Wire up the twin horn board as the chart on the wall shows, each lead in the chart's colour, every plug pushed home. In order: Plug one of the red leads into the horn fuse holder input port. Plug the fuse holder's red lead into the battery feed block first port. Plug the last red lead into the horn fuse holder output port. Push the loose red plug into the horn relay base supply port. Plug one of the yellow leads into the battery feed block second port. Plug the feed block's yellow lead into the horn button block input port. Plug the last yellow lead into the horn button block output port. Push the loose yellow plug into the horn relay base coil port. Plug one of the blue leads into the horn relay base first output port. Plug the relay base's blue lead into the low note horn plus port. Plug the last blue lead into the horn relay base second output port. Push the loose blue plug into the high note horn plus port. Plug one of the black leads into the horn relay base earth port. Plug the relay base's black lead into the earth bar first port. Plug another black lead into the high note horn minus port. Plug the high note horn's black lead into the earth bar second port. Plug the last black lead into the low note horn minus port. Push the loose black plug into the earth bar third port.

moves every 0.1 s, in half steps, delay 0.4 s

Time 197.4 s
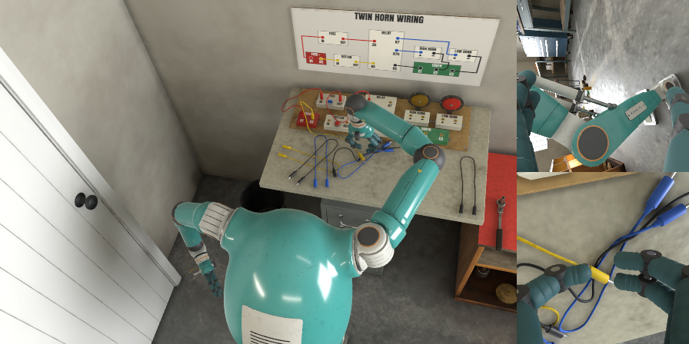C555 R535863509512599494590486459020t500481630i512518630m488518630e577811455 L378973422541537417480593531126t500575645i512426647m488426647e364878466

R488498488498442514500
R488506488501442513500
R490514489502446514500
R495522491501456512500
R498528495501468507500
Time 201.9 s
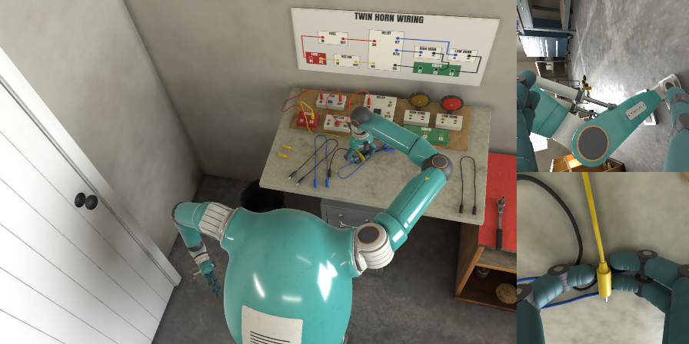C555 R531872506500600500592500540012t500484629i512513630m488513630e583819451 L378973422541537417480593531126t500575645i512426647m488426647e364878466

Rt500501500i500499500m500499500
Rt500503499i500498499m500497499
Rt500505498
Rt500504498i500498499m500496499
hold
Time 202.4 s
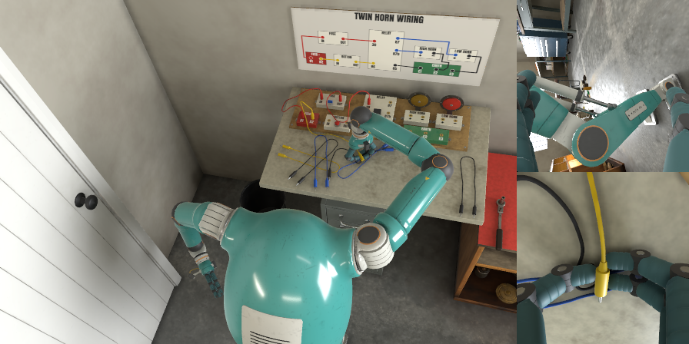C555 R532872506500600500592500540006t500486629i512509631m488510631e583819451 L378973422541537417480593531126t500575645i512426647m488426647e364878466

hold
hold
R500498500
R500488500
R500476500
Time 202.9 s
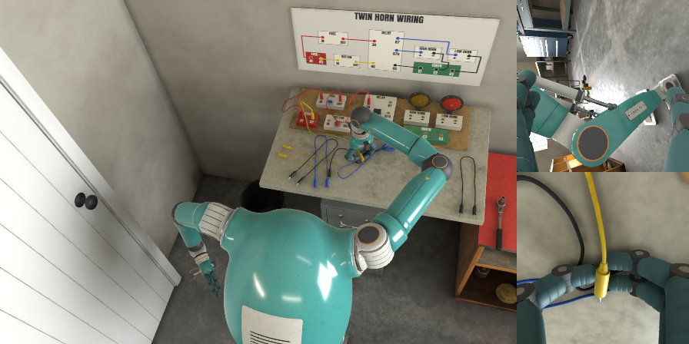C555 R532872506500600500592500540005t500487629i512508630m488509630e583819451 L378973422541537417480593531126t500575645i512426647m488426647e364878466

R500470500t500503499m500498499
R500480500
hold
hold
hold
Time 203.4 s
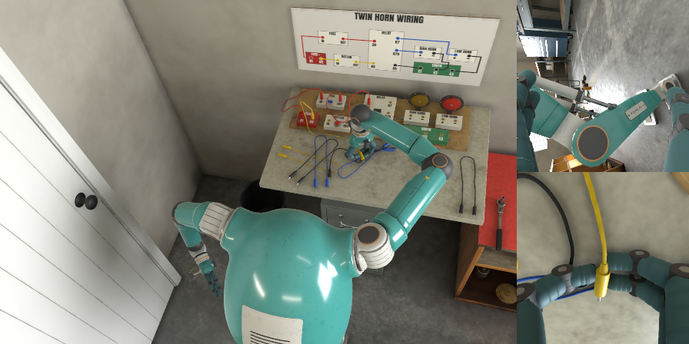C555 R532868506500600500592500540005t500487629i512509630m488509631e582818451 L378973422541537417480593531126t500575645i512426647m488426647e364878466

hold
R515502485
R531504470e532494466
R540506463e538494458
R538506464e532494462
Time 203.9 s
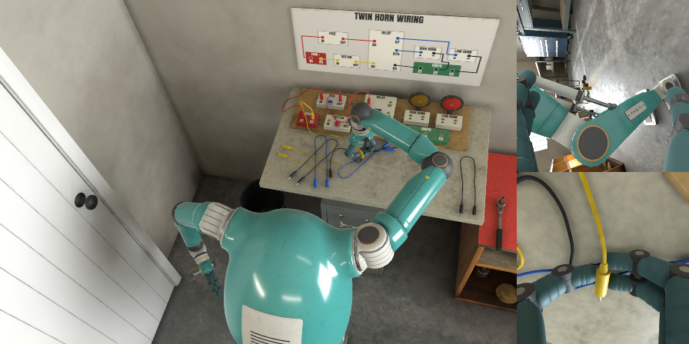C555 R532867506500600500592500540005t500487629i512509630m488510631e582817451 L378973422541537417480593531126t500575645i512426647m488426647e364878466

R538506464
R534508467
R522514479
R508522492
R500516500
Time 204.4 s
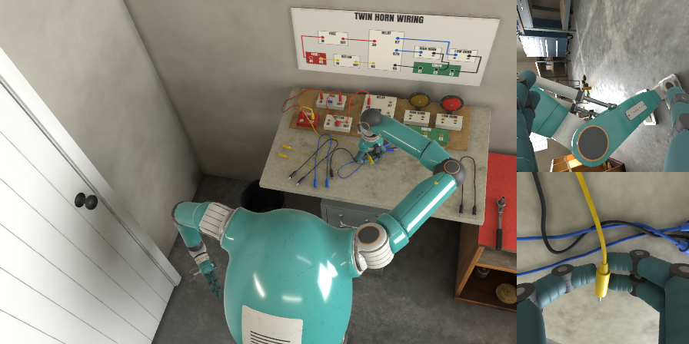C555 R541868497500600500592500540005t500487629i512509630m488510631e591816441 L378973422541537417480593531126t500575645i512426647m488426647e364878466

R500506500
hold
hold
hold
Rt500501500i500499500m500499500
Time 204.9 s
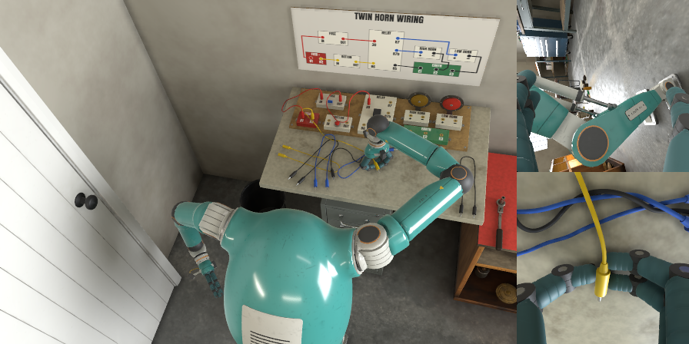C555 R544872495500600500592500540005t500487629i512509630m488510631e593817438 L378973422541537417480593531126t500575645i512426647m488426647e364878466

Rt500499500i500501500m500501500
Rt500498500i500502500m500502500
Rt500497500i500503500m500503500
Rt500496500i500504500m500504500
Rt500492500i500510500m500509500
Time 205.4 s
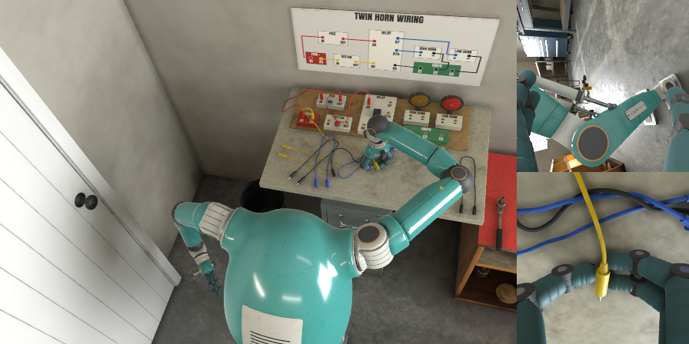C555 R544872495500600500592500540006t500487629i512509630m488510631e593817438 L378973422541537417480593531126t500575645i512426647m488426647e364878466

Rt500487501i500515500m500514500
Rt500490501m500512500
Rt500493501i500508500
Rt500496501
Rt500497501
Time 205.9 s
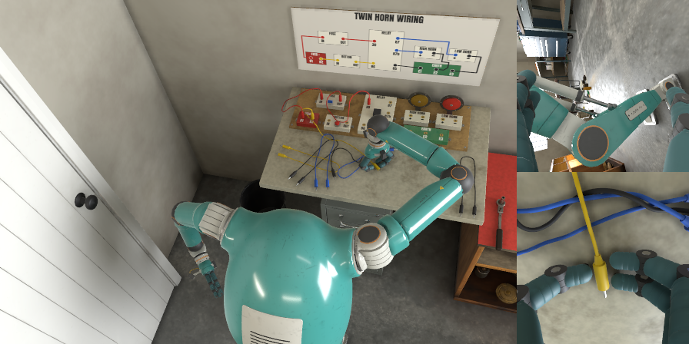C555 R544872495500600500592500540024t500478630i512519630m488519631e593817438 L378973422541537417480593531126t500575645i512426647m488426647e364878466

Rt500498500
hold
hold
Rt500501500
hold
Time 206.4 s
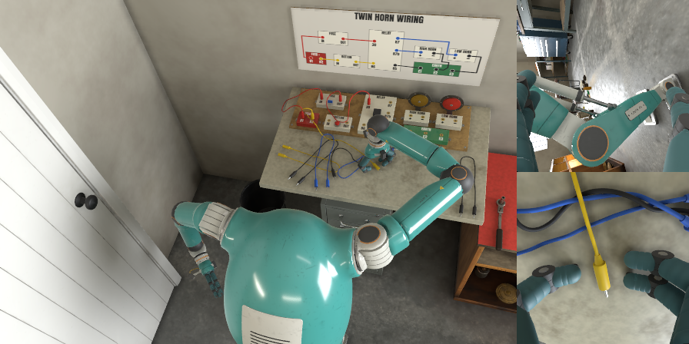C555 R544872495500600500592500540039t500471630i512527631m488527631e593817438 L378973422541537417480593531126t500575645i512426647m488426647e364878466

hold
Rt500501500
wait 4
Rm500501499
hold
R500494500
R500482500
R499468502m500500501
R499458502
R500464500
Rm500499500
hold
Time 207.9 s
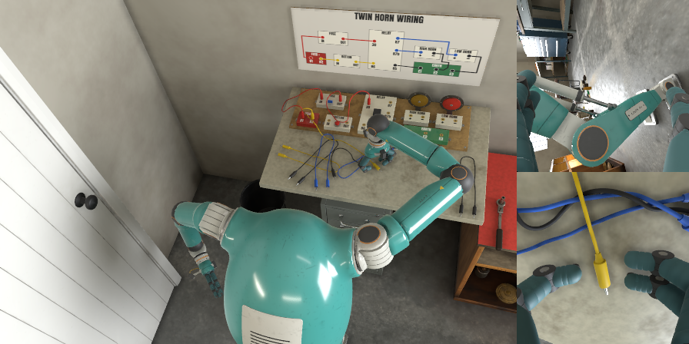C555 R544869495500600500592500540038t500472630i512527631m488528630e593816438 L378973422541537417480593531126t500575645i512426647m488426647e364878466

R500500500
Rt500501500i500499500m500499500
R497504501500498500500t500505500i500495500m500495500
R497510501500494500500m500495500
R497514501500490500500t500504500i500495500m500495500
R497514501500490500500i500495500m500495500
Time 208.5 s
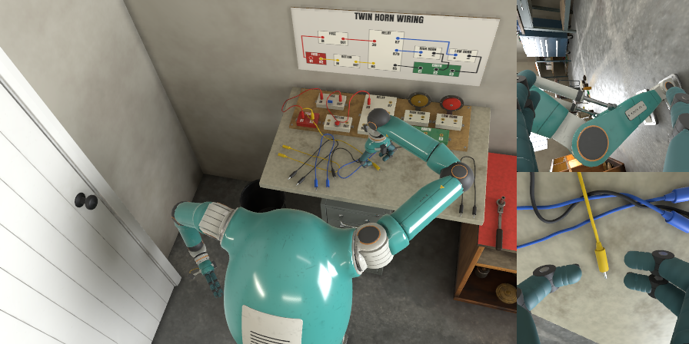C555 R544863495500600500592500540038t500472630i512527631m488527631e593814438 L378973422541537417480593531126t500575645i512426647m488426647e364878466

R497514501500490500500t500502500i500495500m500495500
R497514501501490498500t500503500
R498514499501490498500t500504500
R498512499500492500500t500500499
R499516502500494500500t500502498i500497499m500497499
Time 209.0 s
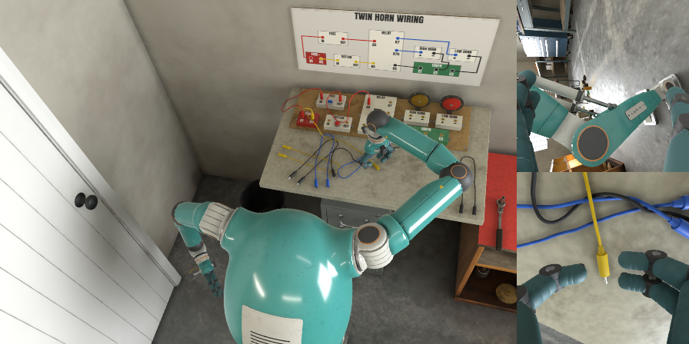C555 R543866495500600500589500546026t500477630i512520631m488520631e593815439 L378973422541537417480593531126t500575645i512426647m488426647e364878466

R499520502t500500499i500499500m500499500
R500520500t500503499i500498499m500498499
R500516500t500501501i500501501m500501501
R500510500
Ri500502501m500502501
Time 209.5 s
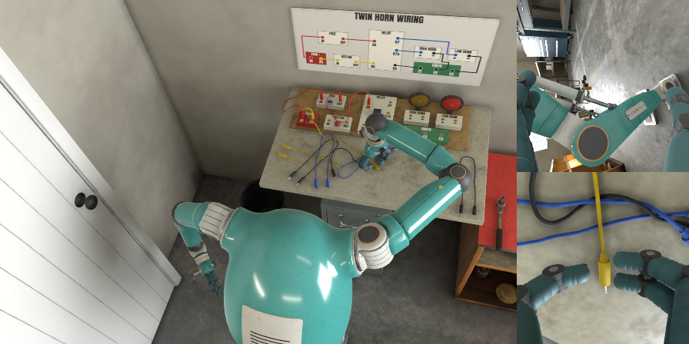C555 R543870495500600500585499553019t500480629i512516630m488516630e593817439 L378973422541537417480593531126t500575645i512426647m488426647e364878466

Ri500502501
Rm500502501
Rt500500502m500501501
Rt500504501i500496501m500496501
hold
Rt500504501m500496501
Rt500503501i500496501m500495501
R501510498t500503501i500496501
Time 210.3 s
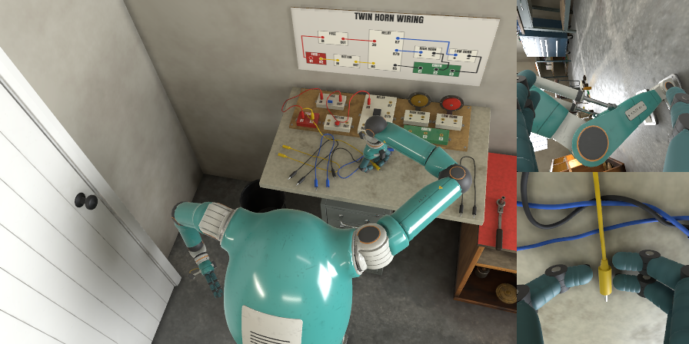C555 R543872495500600501585499553017t500482628i512517630m488517630e593818439 L378973421541537417480593531126t500575645i512426647m488426647e364878466

Rt500498500i500495500m500501500
Rt500499500i500500501m500499500
Rt500501499i500500499m500498499
Rt500503499i500499499m500497499
hold
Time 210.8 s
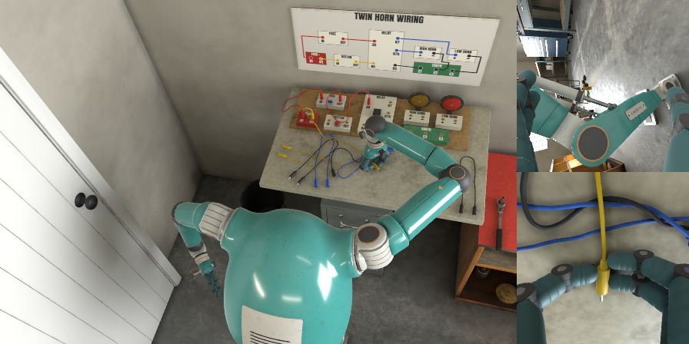C555 R543872495501600501585499553007t500487629i512511631m488512631e593818439 L378973421541537417480593531126t500575645i512426647m488426647e364878466

hold
Ri500498500
hold
hold
R501502498
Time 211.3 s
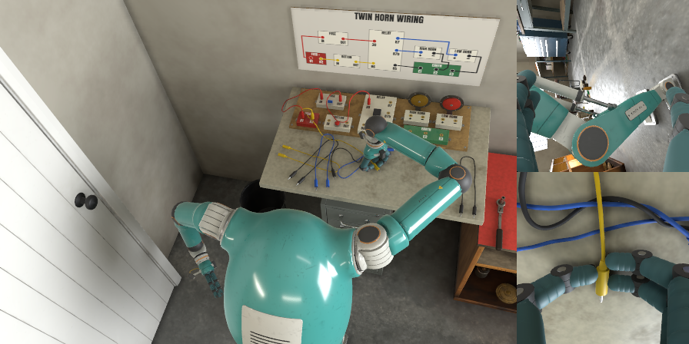C555 R543872495501600501585499553007t500487628i512510629m488511629e593818439 L378973422541537417480593531126t500575645i512426647m488426647e364878466

R501494498
R501482498
R500472500
R500476500
R500488500
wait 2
R498496504500498500500
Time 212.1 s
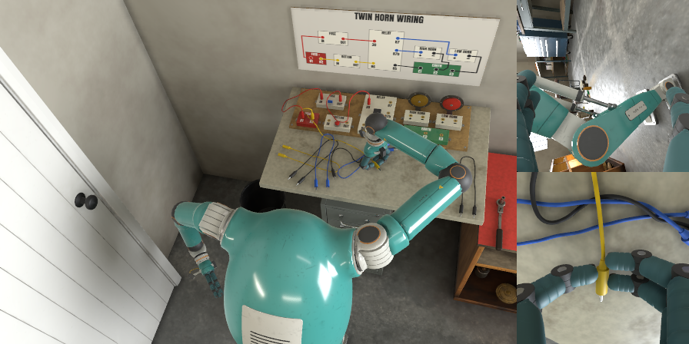C555 R543868495501600500585499553006t500487628i512510630m488511630e592816439 L378973422541537417480593531126t500575645i512426647m488426647e364878466

R487474519506494501500t500505498i500496498m500495498
R473450536514488502500
R460442552524472500500t500505498m500495498
R451448562533456495500t500505498i500495498e479478523
R450456563535450489500m500495498
R453462562534450482500m500495498
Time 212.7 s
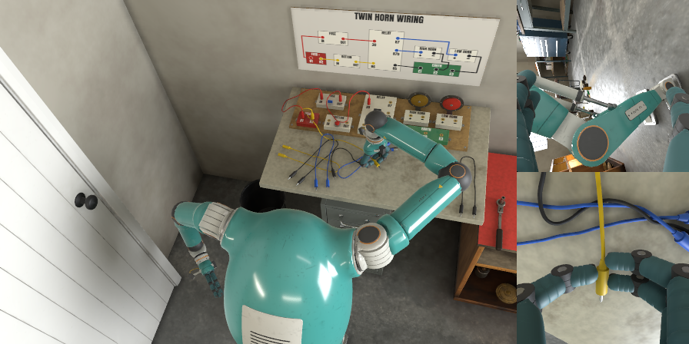C555 R541864498500600504583498555006t500487628i512510630m488511630e591814441 L378973422541537417480593531126t500575645i512426647m488426647e364878466

R451466566535456476500
R448468569536466472500
R444470574538484473500
R443474575539506480500
R448480569541526496500
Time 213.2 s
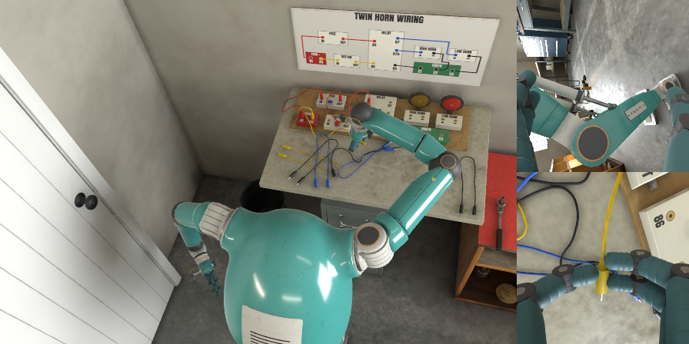C555 R529851514502595532554472579005t500488629i512509630m488510630e583810449 L378973422541537417480593531126t500575645i512426647m488426647e364878466

R458486556542542514500
R466492546541544527500
R471496542542538534500
R474502539542526538500
R478504536541514540500
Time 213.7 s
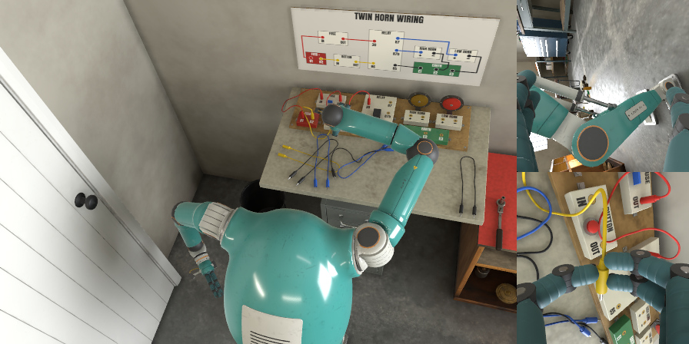C555 R515844534518577562549439562005t500488629i512509630m488510630e568809461 L378973422541537417480593531126t500575645i512426647m488426647e364878466

R484508530537498540500
R489512526533484539500
R493514521528474536500
R495514515521468536500
R499516513516466533500
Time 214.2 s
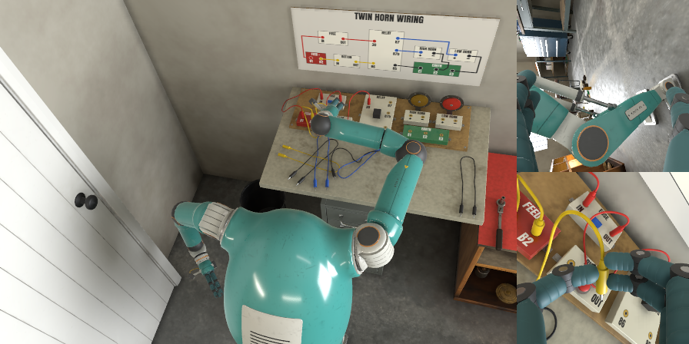C555 R507843545514556582581446524005t500488629i512509630m488510630e567819463 L378973422541537417480593531126t500575645i512426647m488426647e364878466

R500518509512462533500
R500518509508462532500
R501518507502466531500
R500514504495480531500
R498514504490496528500
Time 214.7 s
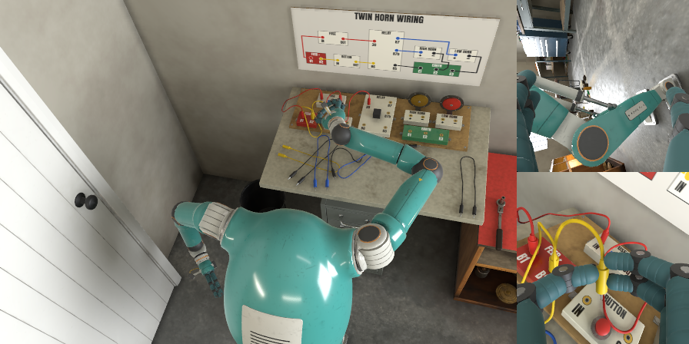C555 R505846550476537590588469536005t500488629i512509630m488510630e581833452 L378973422541537417480593531126t500575645i512426647m488426647e364878466

R497510503492502518500
hold
hold
hold
R500508496500500500500
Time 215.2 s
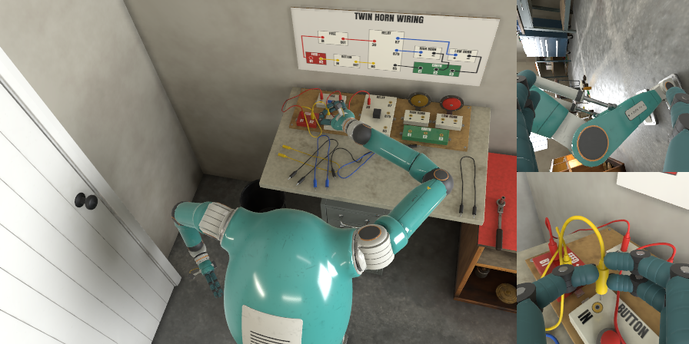C555 R505850552451528583585493552005t500488629i512509630m488510630e584837448 L378973422541537417480593531126t500575645i512426647m488426647e364878466

R502516495499502502500i500496498
R501518498t500504498m500496498
R499514502i500497498
R498510504i500497499
R499510502
R501506498t500504499
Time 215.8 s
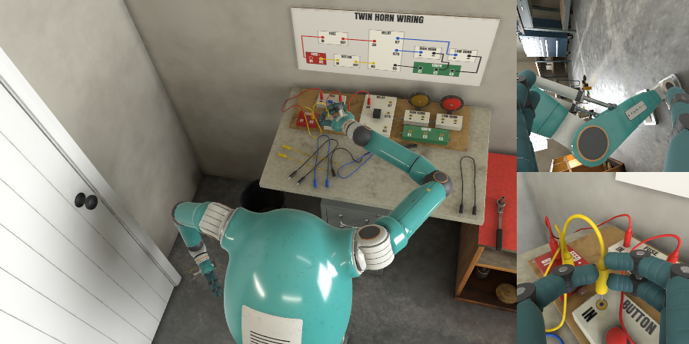C555 R505852551452528583586496551005t500488629i512509630m488510630e584840447 L378973422541537417480593531126t500575645i512426647m488426647e364878466

R502504495
R504504491
R504504491e507492494
R506504492e507492494
R504502491e507498494
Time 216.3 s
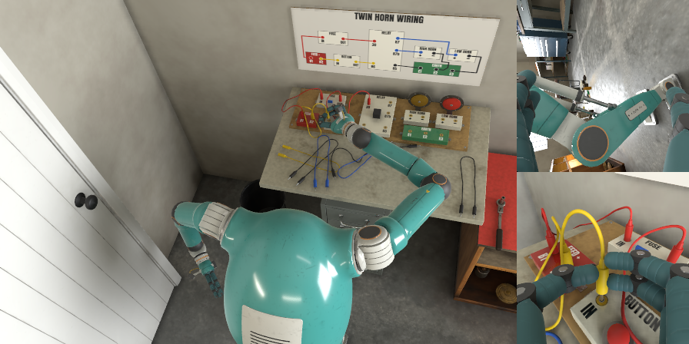C555 R505854551452527583586496551005t500488629i512509631m488510631e584841447 L378973422541537417480593531126t500575645i512426647m488426647e364878466

R504502491e508500492
R505502493e505500493
Re505502493
R501502498
hold
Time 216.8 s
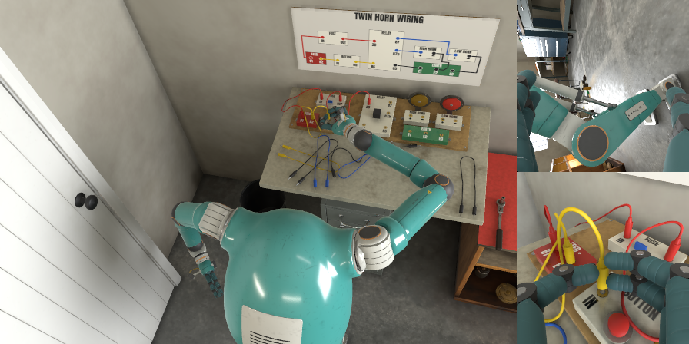C555 R506855549452527583586496551005t500488630i512509630m488510631e586840445 L378973421541537417480593531126t500575645i512426647m488426647e364878466

hold
R500508500497500503500t500506496i500496498m500494497
R502514501495500507500t500510493i500492496m500491495
R500520500t500515489i500488493m500486492
R500522500497500503500t500516489
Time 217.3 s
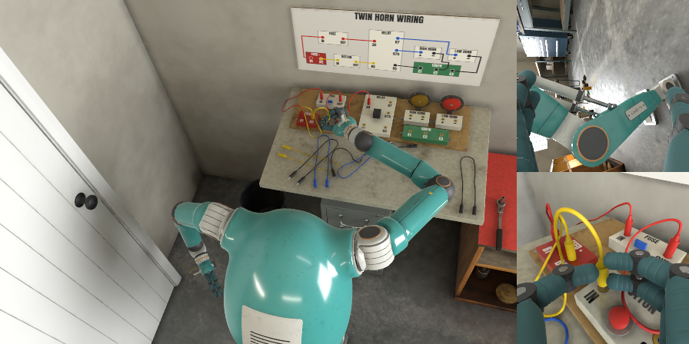C555 R506855548452527583586496551005t500488630i512509630m488510631e586841445 L378973422541537417480593531126t500575645i512426647m488426647e364878466

R500526500496500500500
R500530500
R500536500495500498500i500488493m500485492
R501540498
hold
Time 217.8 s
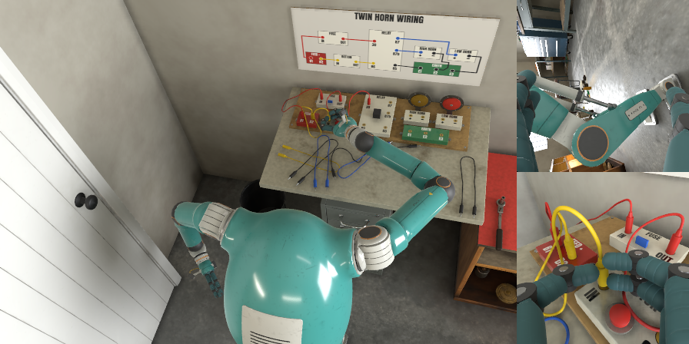C555 R506856548450527583586500552004t500488630i512508630m488511631e586842444 L378973422541537417480593531126t500575645i512426647m488426647e364878466

R501530498
R501518498
R500506500497500501500
R500504500
R500504500502500501500
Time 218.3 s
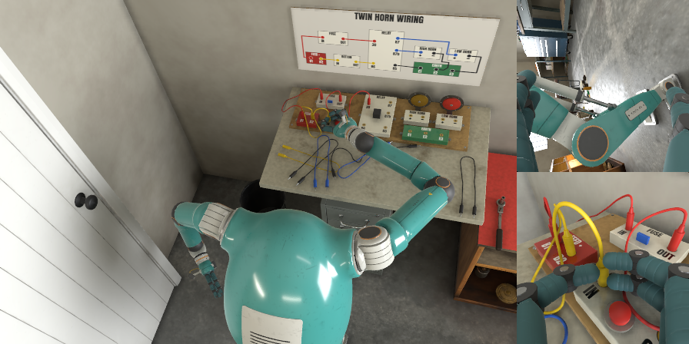C555 R506857548450528582585499552004t500488630i512508630m488511631e586842445 L378973421541537417480593531126t500575645i512426647m488426647e364878466

hold
hold
hold
Rt500511492i500493495m500490494
R500502500t500501497i500502498m500499497
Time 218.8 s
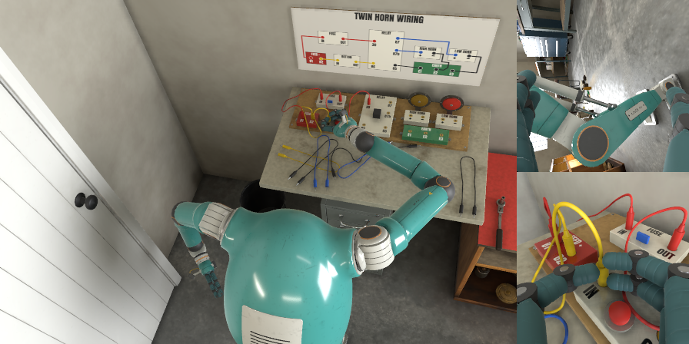C555 R506857548450528582585500552004t500488630i512508630m488511631e586842444 L378973422541537417480593531126t500575645i512426647m488426647e364878466

Rt500494500i500509500m500506499
Rt500492501i500510501m500507500
Rt500493501i500509502m500507501
R500500500t500497500i500504501
Ri500501500
Rm500501500
Ri500499500m500499500
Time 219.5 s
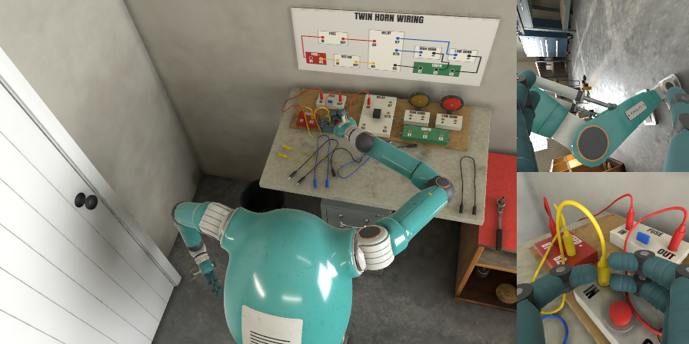C555 R506858548450528582586500552016t500482630i512516630m488516630e586842444 L378973422541537417480593531126t500575645i512426647m488426647e364878466

Rm500499500
hold
R500498500
R502492496
R506484492
R511474485
R512466477497502501500
R507462470487506510500
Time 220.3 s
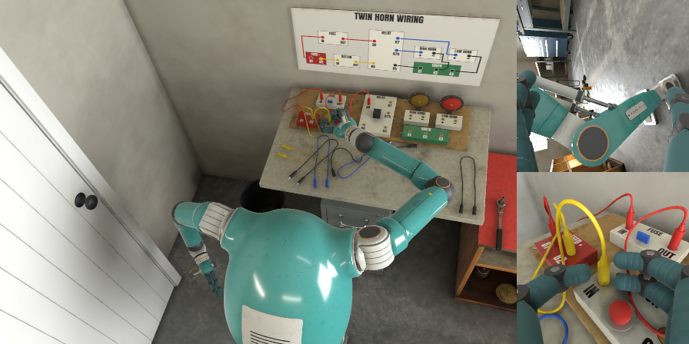C555 R506857548450528582585500552019t500481630i512517631m488517631e586842444 L378973422541537417480593531126t500575645i512426647m488426647e364878466

R499466467475512517500
R491472470462520527500e502470505
R483480473451524531500
R477486477446526533500
R473490477447526531500
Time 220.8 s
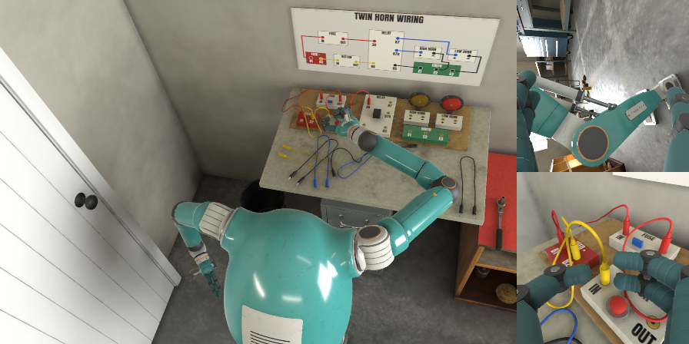C555 R508849542452531582587507549019t500481630i512517631m488517631e590836441 L378973422541537417480593531126t500575645i512426647m488426647e364878466

R471494481449526528500
R470494483448526525500
R469498486446528522500
R466500487448532519500e452468544
R464502487448534514500
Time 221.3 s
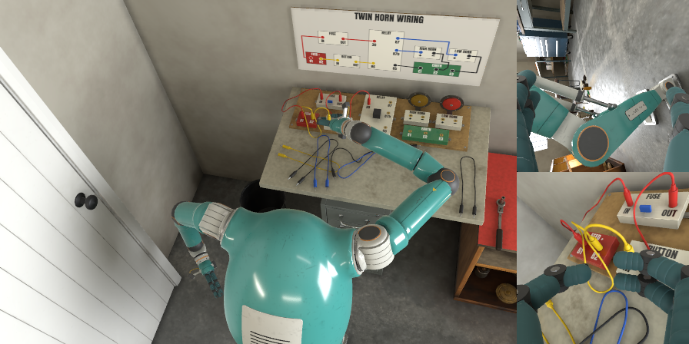C555 R503846535457553573587547516019t500481630i512517631m488517631e585830448 L378973422541537417480593531126t500575645i512426647m488426647e364878466

R462504488449534512500
R461508489450536509500
R460508491451540507500
R458510490453542503500
R456514491454546500500
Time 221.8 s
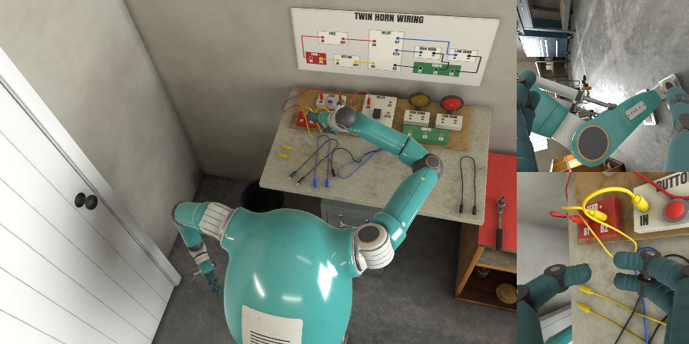C555 R494846531463577552574558466019t500481630i512517631m488517631e573823459 L378973422541537417480593531126t500575645i512426647m488426647e364878466

R457516494458548497500
R456516496460550496500
R456518496462552492500
R456520496465554491500
R456524496467558490500
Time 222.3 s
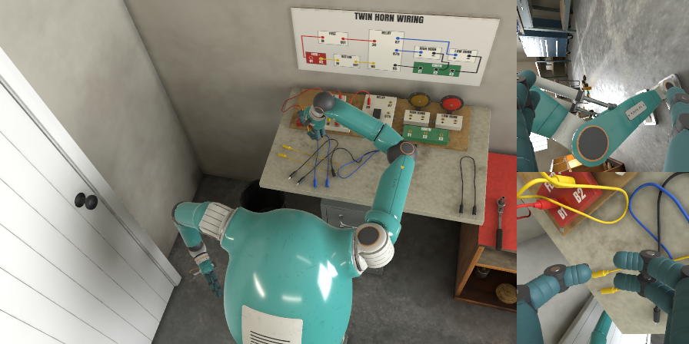C555 R483850527475594525549534420019t500481630i512517631m488517631e552817469 L378973422541537417480593531126t500575645i512426647m488426647e364878466

R457526499470562489500
R461528500474562489500
R463530499479560489500
R474530499484550491500
R480528500488538493500
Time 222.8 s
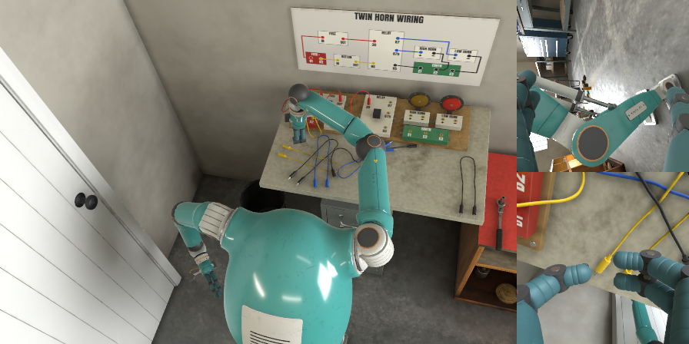C555 R472855526489599500503501400019t500481630i512517631m488517631e528814474 L378973422541537417480593531126t500575645i512426647m488426647e364878466

R490518502493522497500
hold
hold
hold
R502520496503502499500
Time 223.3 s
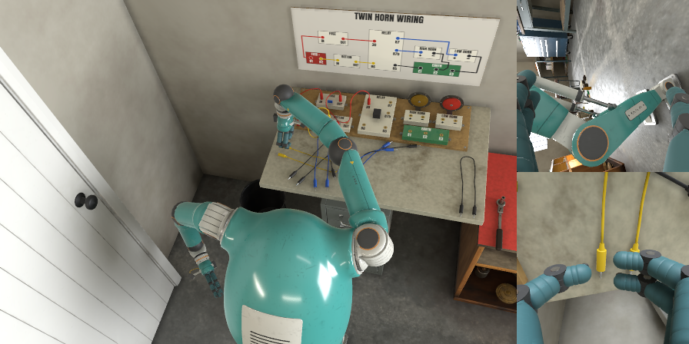C555 R464863525494599487459486410019t500481630i512517631m488517631e511815472 L378973422541537417480593531126t500575645i512426647m488426647e364878466

R501538494503506499500
R502540496
R500528500
R500520500
R500514500
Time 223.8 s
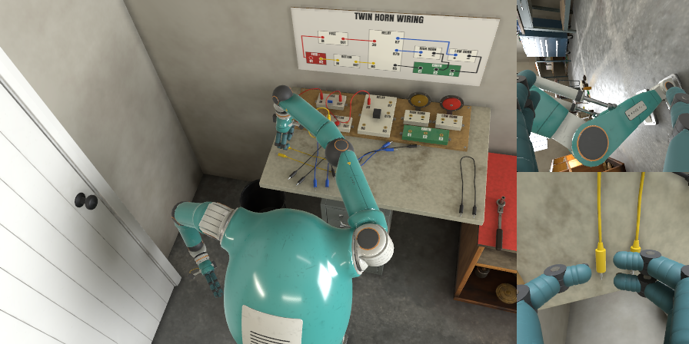C555 R464866525494599488456486411019t500481630i512517631m488517631e514818473 L378973422541537417480593531126t500575645i512426647m488426647e364878466

hold
Rt500500501
hold
hold
Rt500503501i500496500m500496500
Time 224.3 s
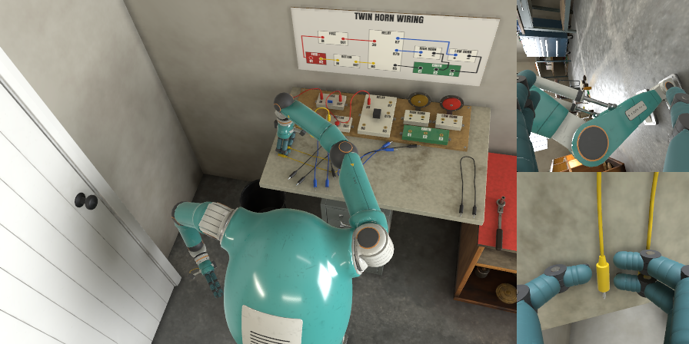C555 R464871525494599488455487412019t500482628i512517631m488517631e514820473 L378973422541537417480593531126t500575645i512426647m488426647e364878466

Rt500504501i500495500m500495500
Ri500495500m500495500
Rt500503501i500495500m500495500
Rt500502501i500495500m500495500
Rt500500501i500495500m500500499
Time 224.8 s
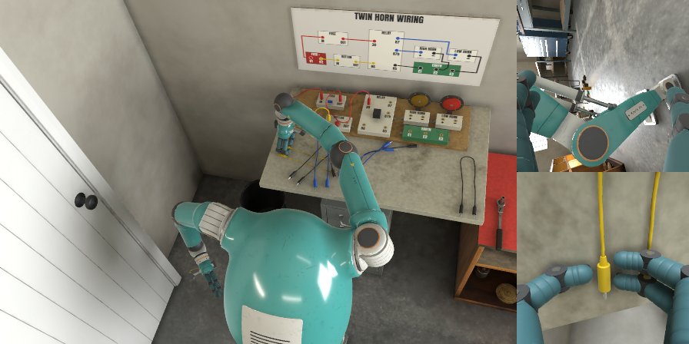C555 R465871525494599488455487412015t500483628i512516631m488515631e515820473 L378973422541537417480593531126t500575645i512426647m488426647e364878466

Rt500498501i500499500m500499500
R500506500t500500499i500499499m500498499
Rt500502499i500499498m500496498
Rm500497499
Ri500498499m500497499
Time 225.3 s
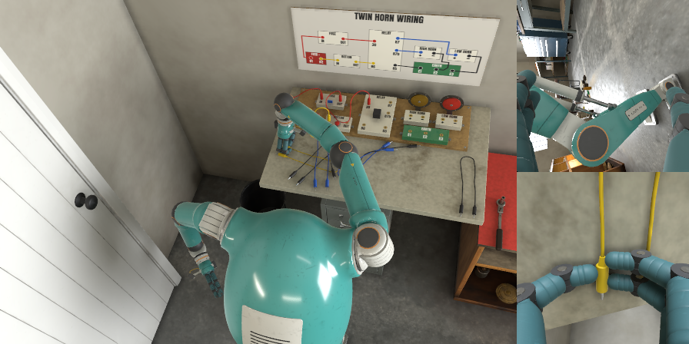C555 R464871525494599488455487412007t500487629i512509631m488511631e515820473 L378973422541537417480593531126t500575645i512426647m488426647e364878466

hold
R500504500502500501500
R501504503508500497500
R503504508514500493500
R506504511517500490500
